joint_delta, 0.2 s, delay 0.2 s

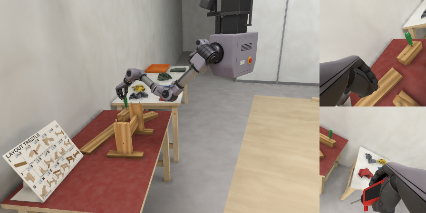R joints 51 19 81 27 -97 -14, 661 -379 423, 0 0 -100, 97 26 0, 31, tips -7 19 121, 22 61 123, 5 70 125, -13 77 122, -32 65 110. L joints 33 22 82 7 -79 14, 624 476 298, 1 7 -100, -94 -35 -4, 0, tips 15 -39 124, 21 -50 124, 5 -54 125, -12 -42 58, -28 -39 53. Torso joints 578. Base. Camera -791 1314 801, 72 -61 -34, -66 -75 -6

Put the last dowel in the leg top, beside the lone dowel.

R504499496498502498485t518548484i498478489m501484494r503491498l507501500 L504497496498501499500t499496499i500500500m500505498r500500500l500500500 B400487572
